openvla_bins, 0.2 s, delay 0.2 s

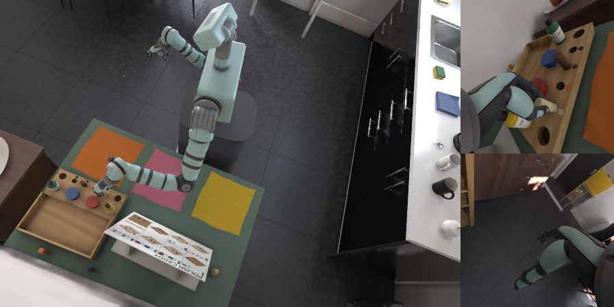R -411 -533 1607, -3 44 90, -98 -17 5, 81, tips 13 -10 103, 18 89 104, 3 90 105. L -579 172 1293, -19 40 90, 77 -51 39, 13, tips 13 -24 104, 18 -49 105, 3 -49 105. Base. Camera 2214, 19 -41 -89

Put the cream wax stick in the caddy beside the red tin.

128 128 128 128 128 128 255 128 128 128 128 128 128 128 128 128 128 128 128 128 128 128 0 128 126 127 128 128 128 128 129 127 128 128 128
